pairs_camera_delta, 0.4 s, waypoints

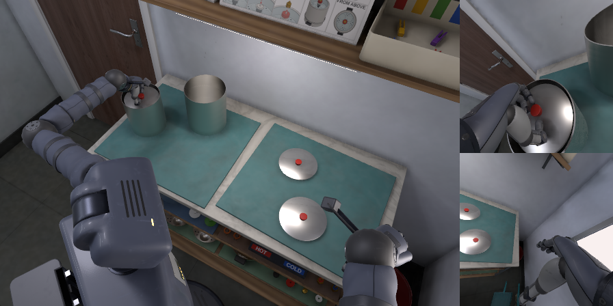R 295 216 687, -1 59 80, 86 -41 31, 96, tips 15 -12 123, 21 106 124, 4 106 125, -13 107 122, -28 104 102. L -372 -230 1335, 4 57 82, -6 82 -57, 23, tips 17 -20 106, 16 -73 108, 6 -43 74, -10 -41 65, -22 -39 59. Base. Camera 1113, 1 -59 -80

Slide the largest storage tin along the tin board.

R: position x=+0 y=+0 z=+0 | L: position x=+11 y=-21 z=-32 rotation rx=+0.0 ry=+0.1 rz=+1.2 grip=-7 thumb thumb_x=+1 thumb_y=-5 thumb_z=+0 index index_x=+1 index_y=+5 index_z=+0 middle middle_x=+0 middle_y=+0 middle_z=-1 ring ring_x=+0 ring_y=+1 ring_z=+1 little little_x=+1 little_y=+0 little_z=+0 | base forward=+0 left=+0 turn_left=+0.0
